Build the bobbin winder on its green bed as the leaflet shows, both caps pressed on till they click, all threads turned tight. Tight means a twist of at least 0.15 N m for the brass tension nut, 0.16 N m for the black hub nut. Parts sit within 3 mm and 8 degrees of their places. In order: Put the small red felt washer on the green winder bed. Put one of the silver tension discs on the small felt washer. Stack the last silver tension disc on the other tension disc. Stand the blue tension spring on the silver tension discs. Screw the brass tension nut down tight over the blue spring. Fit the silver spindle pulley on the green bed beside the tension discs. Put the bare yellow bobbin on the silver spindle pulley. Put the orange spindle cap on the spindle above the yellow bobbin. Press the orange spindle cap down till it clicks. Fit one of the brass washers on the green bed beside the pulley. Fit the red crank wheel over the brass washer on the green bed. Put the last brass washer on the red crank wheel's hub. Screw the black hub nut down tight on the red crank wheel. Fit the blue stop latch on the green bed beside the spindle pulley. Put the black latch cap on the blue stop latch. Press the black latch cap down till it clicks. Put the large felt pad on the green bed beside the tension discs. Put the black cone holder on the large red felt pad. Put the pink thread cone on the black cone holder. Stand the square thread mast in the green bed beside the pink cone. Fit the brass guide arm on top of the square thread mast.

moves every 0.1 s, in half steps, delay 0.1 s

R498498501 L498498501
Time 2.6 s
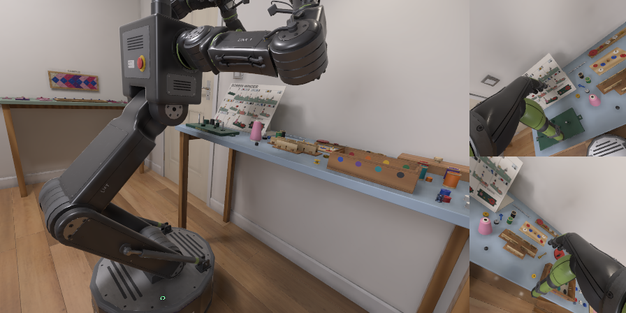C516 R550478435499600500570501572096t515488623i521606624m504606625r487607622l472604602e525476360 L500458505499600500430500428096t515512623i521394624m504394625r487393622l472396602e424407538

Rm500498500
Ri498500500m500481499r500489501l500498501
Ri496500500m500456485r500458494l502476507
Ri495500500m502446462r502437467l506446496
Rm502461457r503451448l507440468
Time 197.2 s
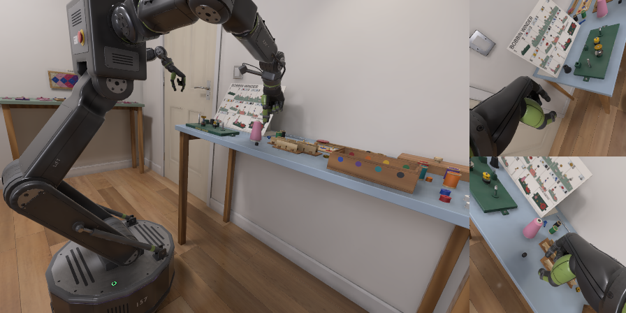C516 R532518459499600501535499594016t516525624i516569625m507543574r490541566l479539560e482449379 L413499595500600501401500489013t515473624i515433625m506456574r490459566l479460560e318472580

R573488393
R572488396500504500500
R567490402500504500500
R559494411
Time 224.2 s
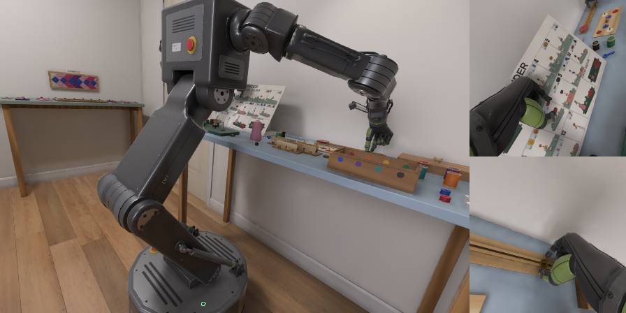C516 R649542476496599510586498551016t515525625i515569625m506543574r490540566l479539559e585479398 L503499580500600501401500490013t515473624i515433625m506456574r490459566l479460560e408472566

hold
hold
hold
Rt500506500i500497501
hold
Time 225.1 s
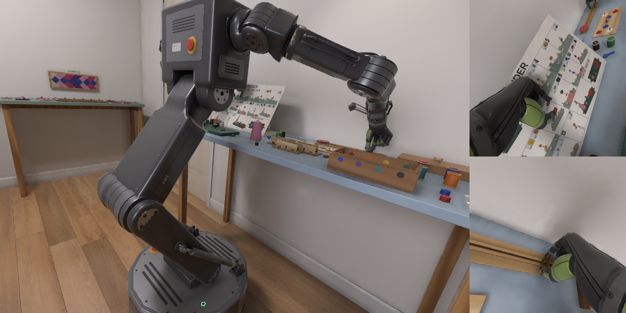C516 R649543476496599510586498551007t515532625i515564626m506543574r490540566l479539559e585479398 L503499580500600501401500490013t515473624i515433625m506456574r490459566l479460560e408472566

Rt500505498i500495498r500500499
Rt501507498i501495498m500500497r500500497l500500498
Rt501509498i501495498
Rt501507499m500500497r500500497l500500497
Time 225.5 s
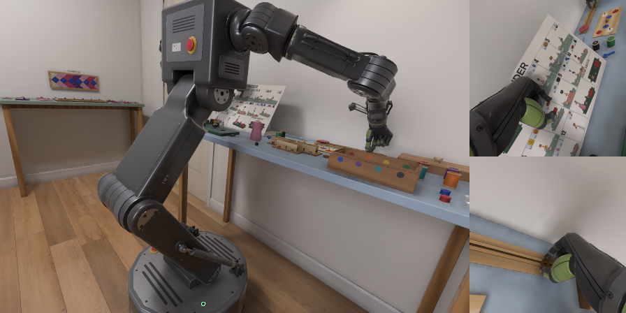C516 R649543476496599510586498551006t515532625i515563626m506544572r490540565l479539558e585479398 L503500580500600501401500490013t515473624i515433625m506456574r490459566l479460560e408472566

Rt500507499m500500497r500500497
hold
hold
R499480498500498500500e503486498
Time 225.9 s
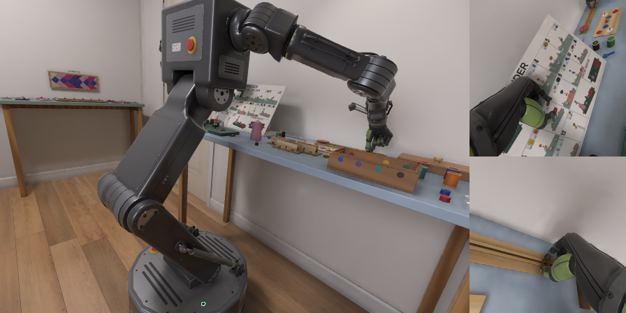C516 R649543476496599510586498551006t515532625i515563626m506544569r490540562l479539556e585479398 L503499580500600501401500490013t515473624i515433625m506456574r490459566l479460560e408472566

R496464501
R478452511499492498500
R453450524500484500500
R427454538500478500500
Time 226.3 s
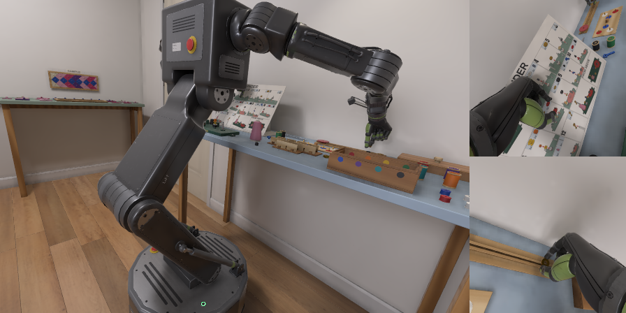C516 R646536478496599509583498555006t515533625i515563626m506544569r490540561l479539556e586476397 L503500579500600501401500490013t515473624i515433625m506456574r490459566l479460560e408472566

R403468550500472500500
R389482555500468500500
R383490557500466500500
R381492557501466502500e503504510
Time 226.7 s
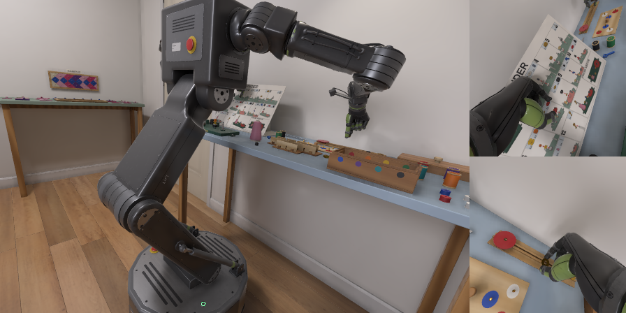C516 R624529488495600509569497572006t515533625i515563626m506544569r490540561l479539556e585474394 L503500580500600501401500490013t515473624i515433625m506456574r490459566l479460560e408472566

R381494554501464502500e505504516
R380494550501462502500
R378494549500462500500
R377494545500462500500
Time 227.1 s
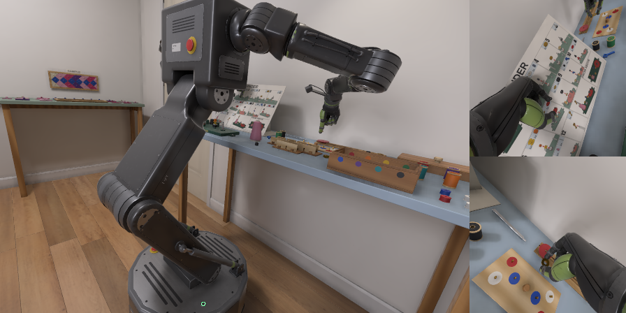C516 R598528500493599507547497588006t515533625i515563626m506544569r490540561l479539556e586476397 L503500580500600501401500490013t515473624i515433625m506456574r490459566l479460560e408472566

R376494543501460502500
R376494540501460502500t502507498m500500499r500501499l500501499
R375494539500460500500e503514555
R375494536500460500500
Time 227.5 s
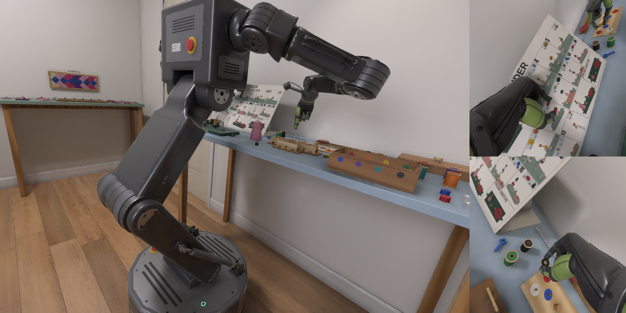C516 R571527509491599505519496598005t515533625i515563626m506544569r490541561l478540555e586480405 L503500580500600501401500490013t515473624i515433625m506456574r490459566l479460560e408472566

R374492534501460502500
R374492530500462503500
R373494526500462500500
R372494524500462500500
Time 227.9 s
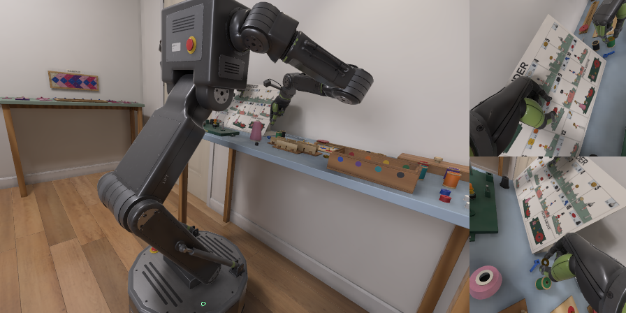C516 R546526515490599503493497600005t516533625i515563626m507544568r490541561l478540555e585484420 L503500580500600501401500490013t515473624i515433625m506456574r490459566l479460560e408472566

R372494524500464500500e479514587
R372492521501466502500e473510589
R373494516501466502500
R381496512500470500500
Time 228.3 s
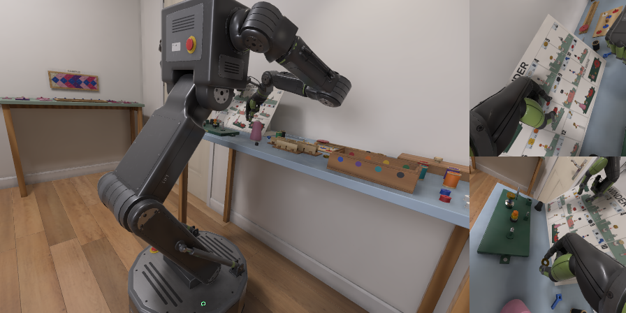C516 R514525520489599500462496593005t516533625i515563626m507544568r490541561l478540555e580488438 L503500580500600501401500490013t515473624i515433625m506456574r490459566l479460560e408472566

R393498509500474500500
R409500504501478502500
R425504502501482502500
R448510500501488502500
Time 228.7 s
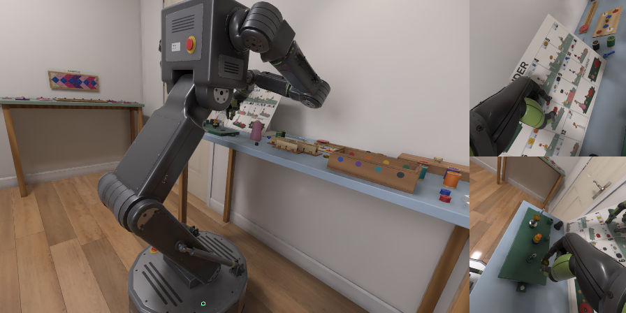C516 R492525522490599498445496584005t516533625i515563626m507544568r490541561l478540555e571491455 L503500580500600501401500490013t515473624i515433625m506456574r490459566l479460560e408472566

R469514498500494500500
R489510498500498500500
R498504497
R500502497t500506498
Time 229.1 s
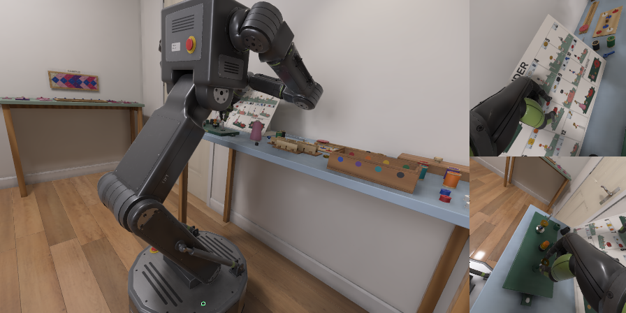C516 R486528522490599497442497581005t516533625i515563626m507544568r490541561l478540555e567493459 L503500580500600501401500490013t515473624i515433625m506456574r490459566l479460560e408472566

hold
hold
hold
hold
hold
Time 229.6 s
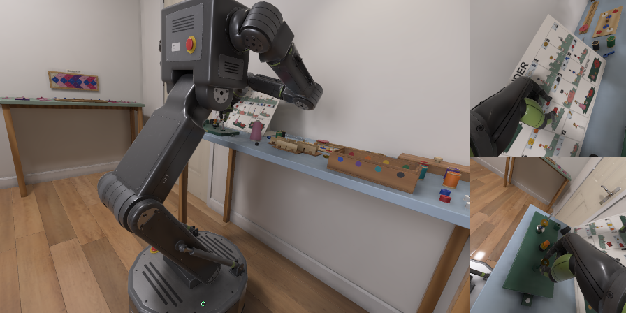C516 R486528522490599497442496581006t515533625i515563626m507544568r490541561l478540555e567493459 L503500580500600501401500490013t515473624i515433625m506456574r490459566l479460560e408472566

R501498494
hold
hold
R500498497
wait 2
R500502497
R500504497499500498500
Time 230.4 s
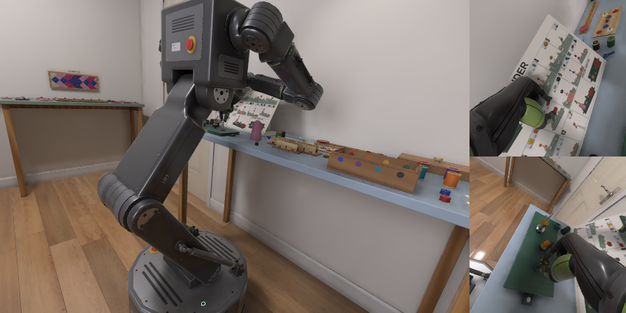C516 R487528522490599497442496581006t515533625i515563626m507544568r490541561l478540555e567493458 L503500580500600501401500490013t515473624i515433625m506456574r490459566l479460560e408472566

R500506497
R500506497
R499506496
hold
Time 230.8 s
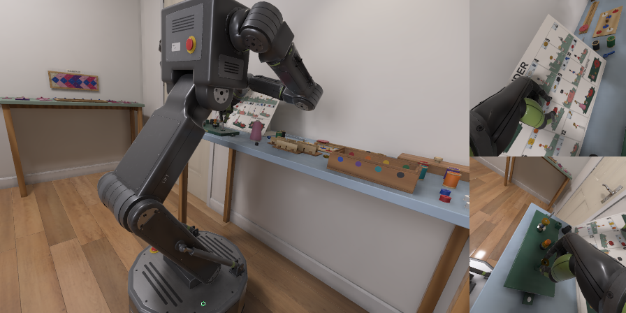C516 R487530522490599496442497581006t515533625i515563626m507544568r490541561l478540555e566493458 L503500580500600501401500490013t515473624i515433625m506456574r490459566l479460560e408472566

R500502497
hold
R500502497
R500502497
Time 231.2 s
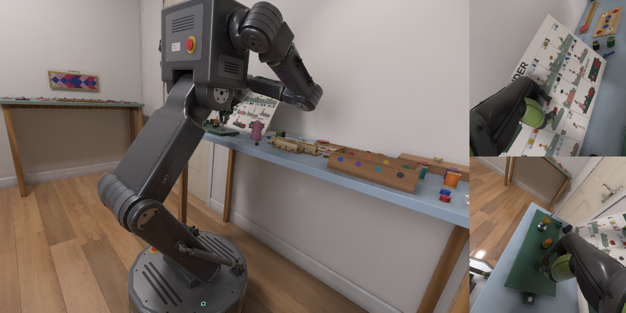C516 R487531522490599496442497581005t515533625i515563626m507544568r490541561l478540555e566494458 L503500580500600501401500490013t515473624i515433625m506456574r490459566l479460560e408472566

R500506497
R500508497
R500508497
R500508497
